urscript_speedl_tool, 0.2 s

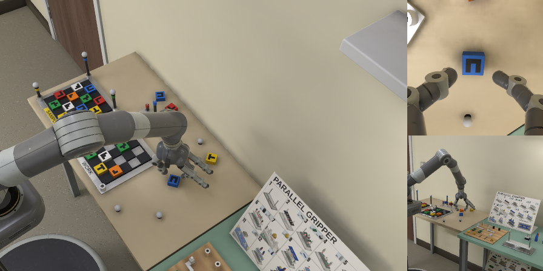R -34 1407 905, 4 100 -1, 97 -4 -26, 49, tips 0 -37 176, 30 125 157, 0 35 178, -30 125 157. Base. Camera 1476, 4 79 61, 100 -5 0

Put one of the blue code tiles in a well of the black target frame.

speedl(in_tool([0.002, 0.002, 0.033, 0.00, 0.00, 0.00]), a=5)
rq_move(173)
set_thumb([0.000, 0.000, 0.000])
set_index([0.000, 0.000, 0.000])
set_middle([0.000, 0.000, 0.000])
set_ring([0.000, 0.000, 0.000])
set_base([0.000, 0.000, 0.00])
